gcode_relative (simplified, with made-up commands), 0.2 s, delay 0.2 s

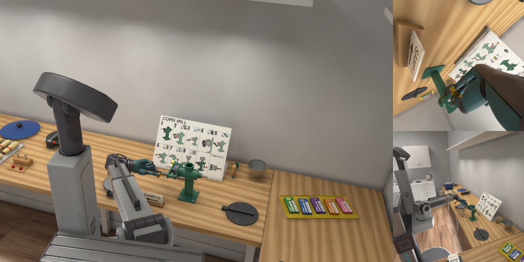R 627 83 146, -17 -99 -4, 86 -12 -50, 7, tips 16 35 122, 24 58 122, 6 57 123, -8 29 64, -17 31 57. Base. Camera -830 -231 1285, 86 8 -51, 12 -99 5

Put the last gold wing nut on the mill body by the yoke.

G91 G1 X0.0 Y-0.8 Z0.2 A0.0 B0.0 C0.0 S0.0
